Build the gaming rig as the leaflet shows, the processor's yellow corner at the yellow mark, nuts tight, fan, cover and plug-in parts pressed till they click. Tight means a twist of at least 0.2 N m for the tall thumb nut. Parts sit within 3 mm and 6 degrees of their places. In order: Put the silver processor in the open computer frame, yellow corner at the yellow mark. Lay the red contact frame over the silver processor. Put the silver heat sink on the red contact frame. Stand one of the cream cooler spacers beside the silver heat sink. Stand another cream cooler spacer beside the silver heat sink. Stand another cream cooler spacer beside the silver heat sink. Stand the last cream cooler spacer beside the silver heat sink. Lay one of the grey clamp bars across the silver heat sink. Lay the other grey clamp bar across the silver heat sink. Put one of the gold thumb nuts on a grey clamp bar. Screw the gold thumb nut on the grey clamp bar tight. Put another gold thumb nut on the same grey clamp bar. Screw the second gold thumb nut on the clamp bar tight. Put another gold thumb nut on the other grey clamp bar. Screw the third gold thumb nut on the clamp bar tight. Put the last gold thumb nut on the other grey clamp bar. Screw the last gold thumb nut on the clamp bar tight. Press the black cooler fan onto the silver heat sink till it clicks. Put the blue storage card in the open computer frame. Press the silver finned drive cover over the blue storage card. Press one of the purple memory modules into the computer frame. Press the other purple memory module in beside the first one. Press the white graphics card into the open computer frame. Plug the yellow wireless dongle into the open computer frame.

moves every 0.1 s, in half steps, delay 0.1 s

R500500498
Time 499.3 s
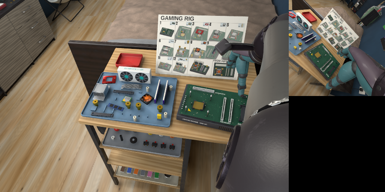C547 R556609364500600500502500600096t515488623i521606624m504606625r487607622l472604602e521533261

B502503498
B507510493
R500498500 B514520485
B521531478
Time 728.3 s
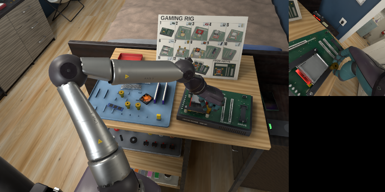C547 R550667384500600500600500496014t511532623i524561625m509560625r490543556l478541551e441590358

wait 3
Rt509518494i498490496m499492496
Rt500501500i500499500m500499500
Rt500498500i500502500m500502500
R499498503t501496500i500504500m500504500
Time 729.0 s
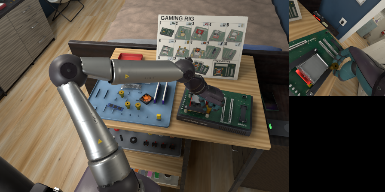C547 R550667385500600500600500495016t510530624i524562625m507561625r490543556l478541551e441590358

Rt503493500i500508500m500508500r500499502l500499501
Rt504494500m500508499r500500504l501498505
Rt503497501i500503500m500505500r500499504l500499504
Rm499501500r500497504l500499503
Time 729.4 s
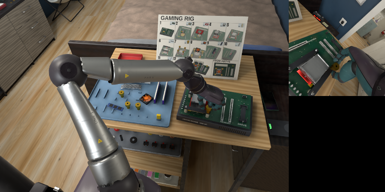C547 R550667385500600500600500495031t513524624i524569625m507569625r490543559l479540554e441590359

R501500497500488500500r500497504l500499504
R501500497500464500500t501501500i499500500r500499504l501499504
R500500496500442500500m500499500r500501503l501500504
R500500496500428500500r500500502
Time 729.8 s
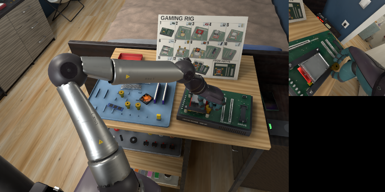C547 R550667385500600500600500506030t514524625i524569625m506570625r490540564l479539558e442588356

R500500496500424500500r500500502
R501500497500424500500
R501496497502438499500
R501494497502462499500
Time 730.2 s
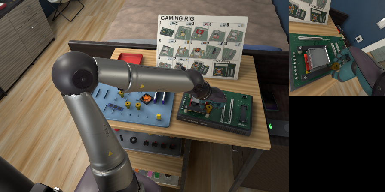C547 R549668385499600499588501548029t515525624i523569625m506569625r490540566l479539560e457573336

R499494498502482499500
hold
hold
hold
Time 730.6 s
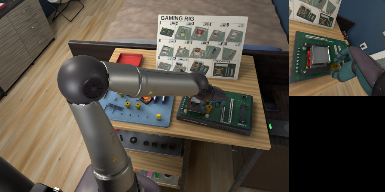C547 R549667385500600500581500558029t515525624i523569625m506569625r490540566l479539560e464570327

R501500497t500506500i500494500m500494500
Rt500512500i500488500m500488500
R502500499t500505500i500497500m500498500
R502500499500504500500t501515495i499494498m500494497r500500498l500500498
R501502497500520500500t503529488i498489495m499488493r500500497e473512533
